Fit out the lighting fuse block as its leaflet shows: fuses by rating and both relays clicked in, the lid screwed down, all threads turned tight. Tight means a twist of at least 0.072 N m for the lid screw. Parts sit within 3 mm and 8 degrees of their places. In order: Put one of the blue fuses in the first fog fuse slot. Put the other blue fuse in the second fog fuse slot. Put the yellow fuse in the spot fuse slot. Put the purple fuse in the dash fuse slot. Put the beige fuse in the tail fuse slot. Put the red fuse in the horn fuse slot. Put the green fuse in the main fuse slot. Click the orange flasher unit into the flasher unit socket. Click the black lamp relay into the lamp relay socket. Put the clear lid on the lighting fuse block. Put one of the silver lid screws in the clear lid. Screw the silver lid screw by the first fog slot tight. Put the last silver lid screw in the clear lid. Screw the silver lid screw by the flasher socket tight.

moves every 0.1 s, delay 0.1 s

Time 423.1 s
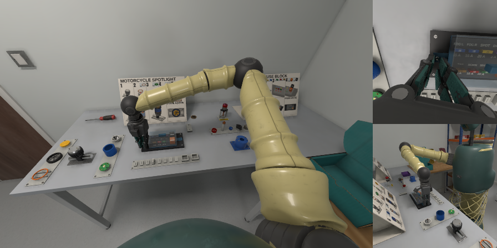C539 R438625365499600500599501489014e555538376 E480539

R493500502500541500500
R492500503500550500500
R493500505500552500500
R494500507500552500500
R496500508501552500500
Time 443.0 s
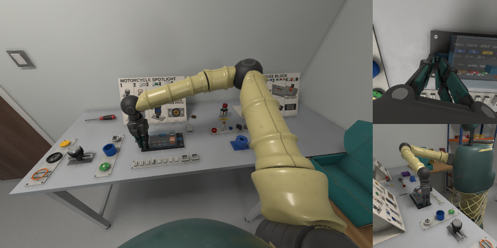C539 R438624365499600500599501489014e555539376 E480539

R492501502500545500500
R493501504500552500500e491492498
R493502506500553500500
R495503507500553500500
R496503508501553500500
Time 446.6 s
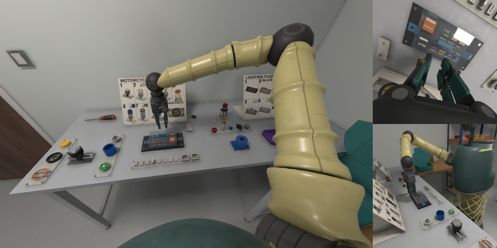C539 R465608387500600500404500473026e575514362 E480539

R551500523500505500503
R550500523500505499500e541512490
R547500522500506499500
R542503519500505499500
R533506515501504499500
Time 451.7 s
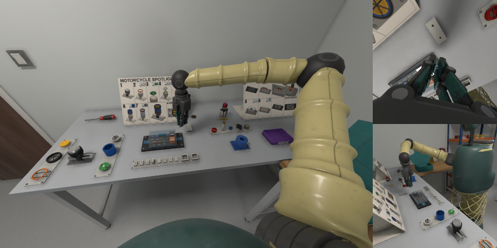C539 R490606386500600500577500436008e606531358 E480539

R495504491500460501500
R495508492500468500500
R495512492500478500500
R496520495500488500500e497511506
R499525498e498513506
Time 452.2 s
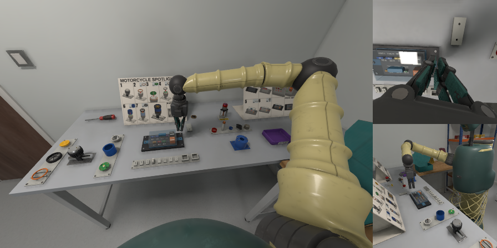C539 R488610381500600500599500490008e605535360 E480539

R500525499e498511505
R500518500500500500500e499507503
R499509499e499504502
hold
hold
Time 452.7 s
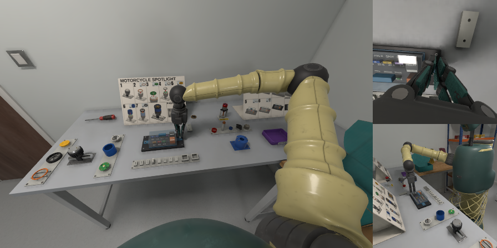C539 R487620381500600500600500491008e604540362 E480539

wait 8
R500501499
R501503499
R501504499
R500504499
R499504499
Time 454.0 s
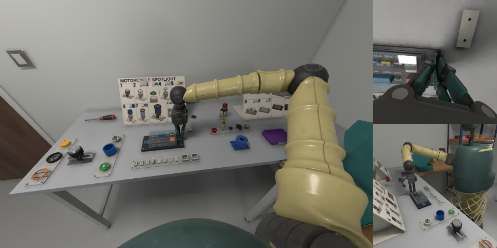C539 R488621381500600500600500491008e604541362 E480539

R499504500
R500503500
hold
hold
hold
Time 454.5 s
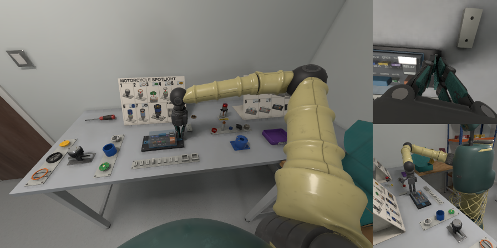C539 R488623381500600500600500491008e604541362 E480539

R499501499
R500503499500503500500
R503503498500521500500
R506501497500541500500
R507501496500549499500
R506501494500550499500e505495496
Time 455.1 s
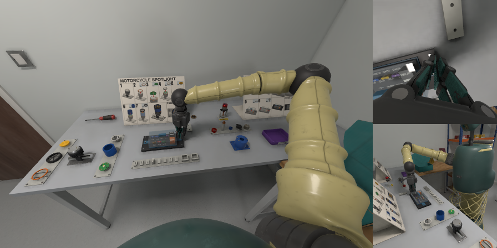C539 R489624380499600500587501451008e605540362 E480539

R505501493500550499500e504497497
R504501492500550500500
R502501492500549500500
R500501491499548500500
R499501491499548500500
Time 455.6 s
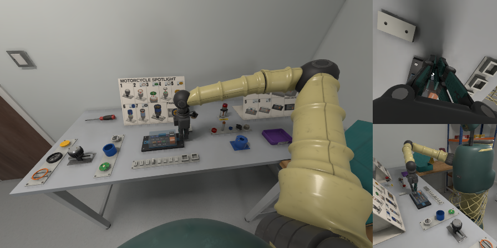C539 R492624377500600501512501401008e607537359 E480539

R497501491499549500500e496492499
R496501492499548500500e494493500
R495501493499548500500e493491500
R493501494499548500500e492489500
R493501495500548500500e489491501
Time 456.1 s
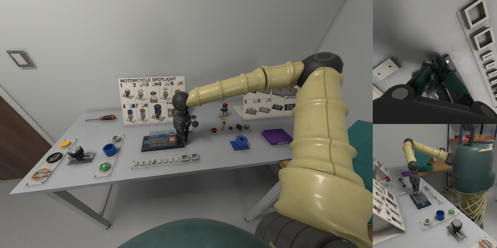C539 R491624373500600500428500431008e605531358 E480539

R494501496500533500500e493493501
R497501498499513500514
R501501501499487500506
R505501503500464500500
R504501503500453501500
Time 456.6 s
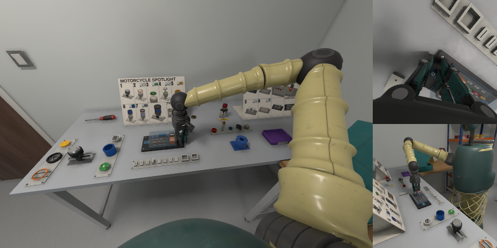C539 R490624372500600500414500449016e603529358 E480539

R504500505500451500504
R504500507500451500500e507513501
R503500508500451500500e505514502
R501500508500452500500e504510502
R499500509500452500500e501508503
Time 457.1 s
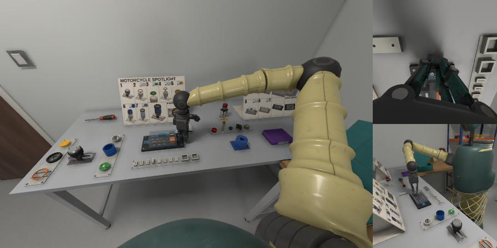C539 R492624375500600500490500401018e607535359 E480539

R498500508500451500500e500508503
R497500507500451500496e498509504
R495499507500450500500
R494500506500450500500
R492500504500450500500
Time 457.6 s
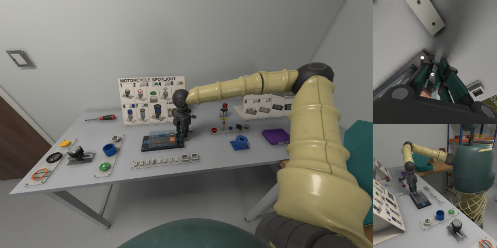C539 R490624380500600500574500433014e606539361 E480539

R492500503500449500500
R494500502500462500500
R497499500500483500486
R500499498501509500500e502502500
R504500498501533500500
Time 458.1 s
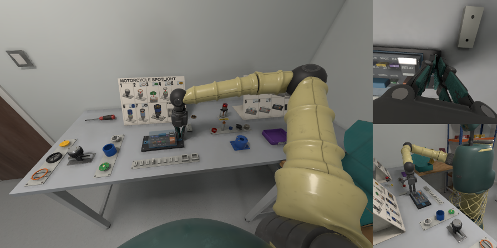C539 R488624381500600500599500488008e604541362 E480539

R507500496500547500500
R507500495500551500500
R506500493500551500500
R504500492500550500500e503495496
R503500492499549500500
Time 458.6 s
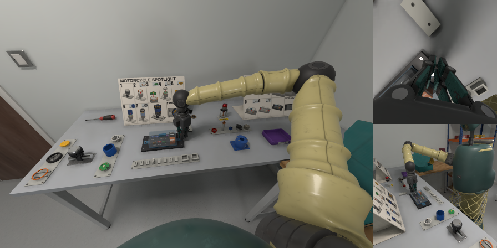C539 R491624379500600501554501416008e606538360 E480539

R501501491499549500500
R499500491499549500500
R498500491499549500500
R496500492500549500500e494493500
R495500492500548500500
